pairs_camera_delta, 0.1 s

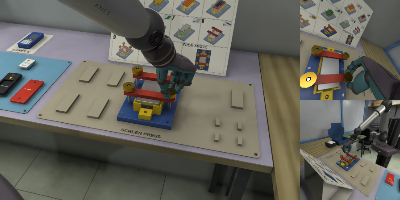R 52 -24 715, -2 78 62, 69 -43 57, 21, tips 8 28 124, 26 62 126, 7 65 125, -10 43 56, -22 42 51. Camera 503, 2 -78 -62

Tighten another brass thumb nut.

position x=-1 y=+0 z=+1 rotation rx=-0.1 ry=+0.2 rz=+0.3 grip=-13 thumb thumb_x=+0 thumb_y=-1 thumb_z=+0 index index_x=-1 index_y=+1 index_z=+0 middle middle_x=+0 middle_y=+1 middle_z=+0 ring ring_x=+0 ring_y=+0 ring_z=+0 little little_x=+0 little_y=+0 little_z=+0
